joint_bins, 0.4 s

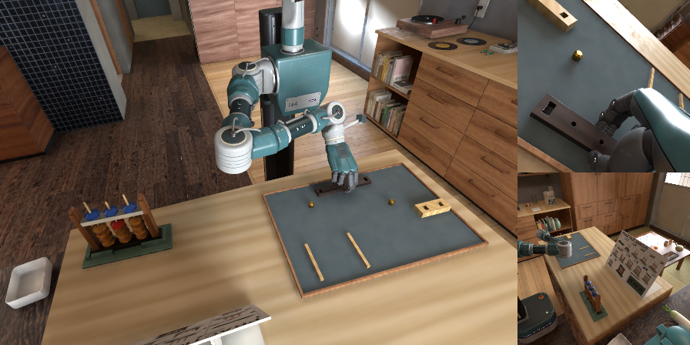R joints 82 26 -94 133 44 -100 105, 406 27 821, 0 0 -100, 100 -2 0, 24, tips 16 28 124, 23 67 125, 6 67 124, -10 40 62, -21 39 56. Torso joints 566. Base. Camera 977 -401 1444, -74 20 -64, 31 95 -6

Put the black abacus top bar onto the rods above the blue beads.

136 127 134 130 140 125 128 25 126 114 136 128 136 131 129 135 132 128 128 127 127 129 126 128 128 128 128
